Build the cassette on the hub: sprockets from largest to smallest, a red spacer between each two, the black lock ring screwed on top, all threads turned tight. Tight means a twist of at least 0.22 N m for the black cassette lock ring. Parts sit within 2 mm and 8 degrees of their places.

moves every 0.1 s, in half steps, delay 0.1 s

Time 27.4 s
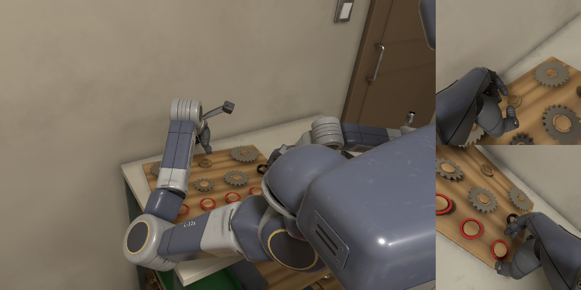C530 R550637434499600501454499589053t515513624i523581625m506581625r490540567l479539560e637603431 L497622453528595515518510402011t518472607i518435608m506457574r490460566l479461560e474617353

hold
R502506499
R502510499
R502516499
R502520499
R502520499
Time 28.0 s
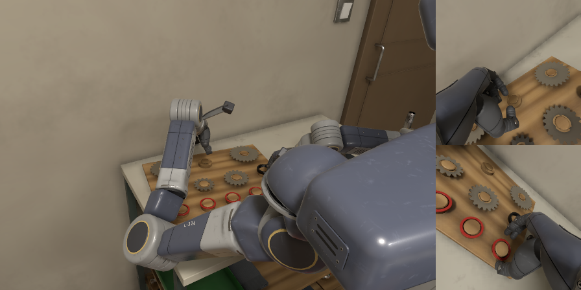C530 R550639434499600501454499589053t515513624i523581626m506581625r490540567l479539560e638604431 L497622452528595515518510402011t518472607i518435608m506457574r490460566l479461560e474617353

R502516499
hold
R501504497
hold
hold
hold
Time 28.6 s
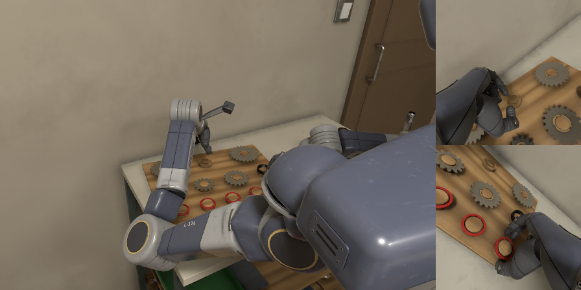C530 R550642434499600501454499589053t515513624i523581625m506581625r490540567l479539560e638606430 L497622452528595515518510402011t518472607i518435608m506457574r490460566l479461560e474617353

Rt500505500i500495500m500495500
hold
Rt500505500i500495500m500495500
Rt500504500i500495500m500495500
Rt500504500
Rt500501500i500499500m500499500r500500499
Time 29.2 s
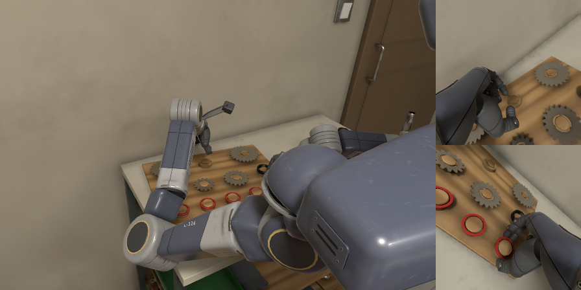C530 R550642434499600501454499589041t515518624i523574626m506574625r490540567l479539560e638606430 L497622452528595515518510402011t518472607i518435608m506457574r490460566l479461560e474617353

Rt500506499i500497499m500499499r500500498l500500498
Rt500511498i500495499m500497499r500500497l501500497
Rt501512498i499494499m500495499r500500497
Rt501513498i499493499m500494499r500500497l501501497
Ri499492499r500500497
Rr500500497l500500498
Rr500500497l500500498
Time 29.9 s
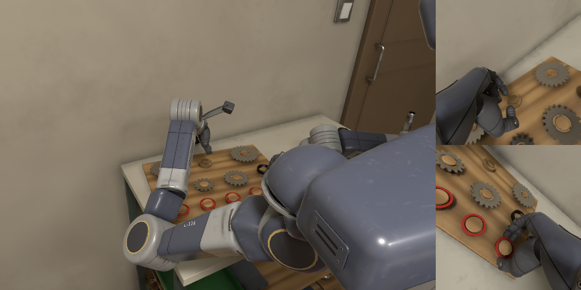C530 R550642434499600501454499589038t515520624i524574625m506573625r490540562l479540556e638606430 L497622452528595515518510402011t518472607i518435608m506457574r490460566l479461560e474617353

R502498499
R502492499t501512498i499493499r500501497l500501498
R503484496
R503474496t501511498r500501498l500501498e495482507
R508458503t501510498i499494499m500495499r500501498l500501498e501470511
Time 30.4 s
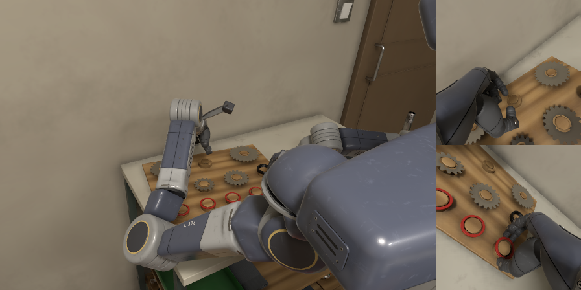C530 R550640434499600501454499589038t515520624i524573626m506573625r490541558l479540553e638605430 L497622453528595515518510402011t518472607i518435608m506457574r490460566l479461560e474617353

R519440513
R537434527r499501499l500501499
R557440539
R570448549
R575452551e572478488
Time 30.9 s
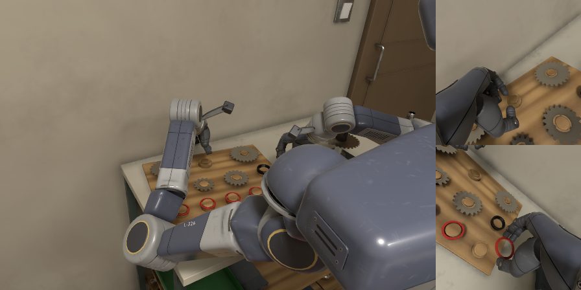C530 R558624440499600501454498589038t515520624i524573626m506573625r490542556l478542551e645598432 L497622452528595515518510402011t518472607i518435608m506457574r490460566l479461560e474617353

R575454551t501512499i499493499r500501500e568476485
R573454551e565482482
R574456553e557486480
R577460554t501510498i500494499m500496499e553488477
R577468554t501508498i500495499m500497499e551490476
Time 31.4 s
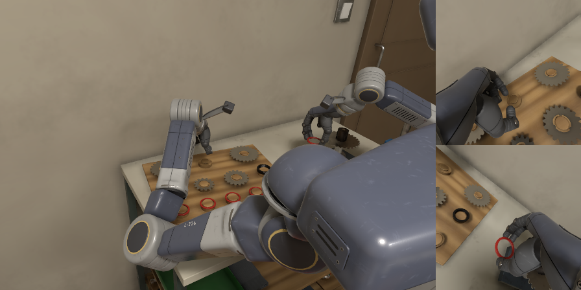C530 R579611455499600501454498589038t515520625i523573626m506573625r490543556l478542551e663593427 L497622452528595515518510402011t518472607i518435608m506457574r490460566l479461560e474617353

R580476555t501506498i500496499m500498499
R577484554t501505499i499497499r500500501l501499501
R571492550t501508499i499496499m500497499r500499502l501499502
R560504542t501512498i499494499m500495499r500500501l501499501
R546516531t501513498i499493499r500500499
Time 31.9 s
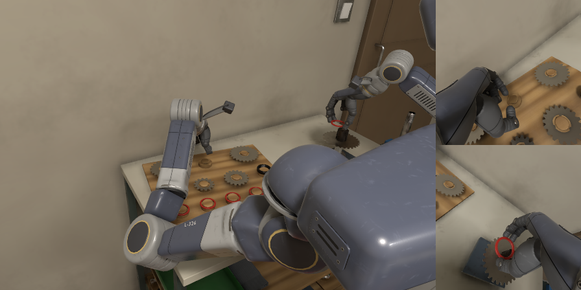C530 R600605470499600501454499589039t516519624i524573625m506573625r490542557l478541552e675593420 L497622453528595515518510402011t518472607i518435608m506457574r490460566l479461560e474618353

R528524517l500501499e512508488
R512528506t500513498m500495499r500501499
R502526499r500501499
R499518498i499492499
R499510498
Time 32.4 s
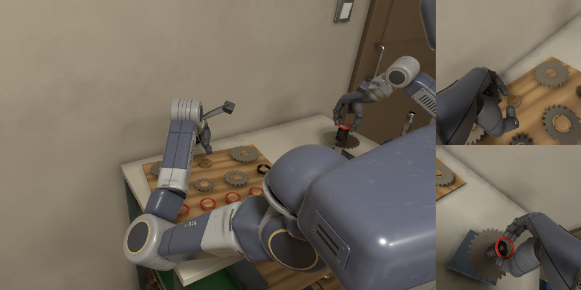C530 R607610475499600501454498589038t516520624i524573625m506573625r490543556l478542551e679597416 L497622453528595515518510402011t518472607i518435608m506457574r490460566l479461560e474618353

hold
R501502497t501511498i499493499
Rt501510498i499494499m500496499
Rt501509499
hold
hold
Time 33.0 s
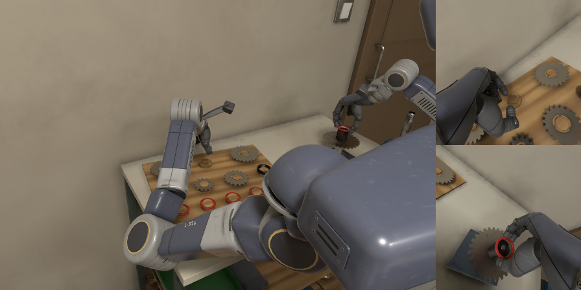C530 R606612475499600501454498589038t516520624i523573626m506573625r490543556l478542551e679598416 L497622453528595515518510402011t518472607i518435608m506457574r490460566l479461560e474618353

R498502496i500495499
Rt500509498m500497499
hold
Rt500508498
Rt500509499m500496499
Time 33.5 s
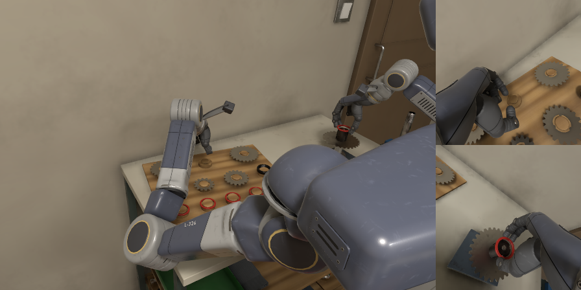C530 R606612475499600501454498589038t515520624i524573626m506573625r490543556l478542551e679598416 L497622453528595515518510402011t518472607i518435608m506457574r490460566l479461560e474618353

Rt501513498i499493499m500495499
R500502500
R500506500498500501500i499492499m500494499
R500508500t501512498
R501510497t501511498i499493499m500495499
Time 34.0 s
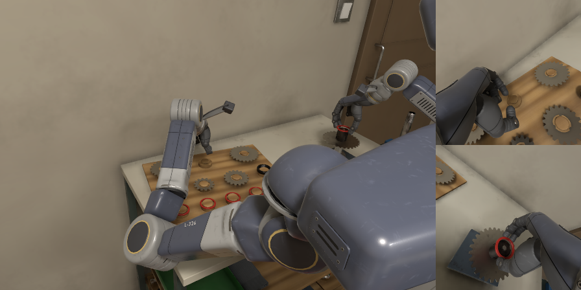C530 R606613475499600500454499589038t515520624i524573626m506573625r490543556l478542551e678599416 L497622453528595515518510402011t518472607i518435608m506457574r490460566l479461560e474618353

R501514497t501510499i499494499m500496499
R501518497t501508499i499495499
R499522498t501507499m500497499
R499524498t500507499i499496499m500498499r500499501l500499501
R501522497t500506499
